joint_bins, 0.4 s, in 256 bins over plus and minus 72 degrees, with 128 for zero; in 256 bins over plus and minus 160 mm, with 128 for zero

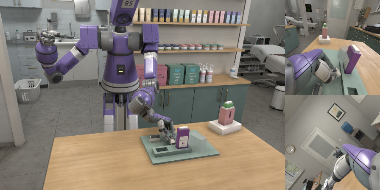R joints 22 44 40 135 81 -63 84, 403 -271 1333, 45 89 -4, 89 -45 3, 96, tips 15 -12 123, 21 106 124, 4 106 125, -13 107 122. L joints 50 -1 -25 62 -39 -100 146, 579 228 895, 58 29 -76, 45 -89 0, 5, tips 15 -33 124, 16 -62 125, 6 -44 71, -10 -40 62. Torso joints 506. Base. Camera 1441 -12 1438, -93 11 -35, 11 99 3

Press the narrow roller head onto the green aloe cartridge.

128 128 128 128 128 128 128 255 128 128 128 128 128 128 128 128 128 128 128 128 119 144 131 170 135 120 100 0 128 126 128 128 129 128 128 128 125 128 127 125 128 128 128 128
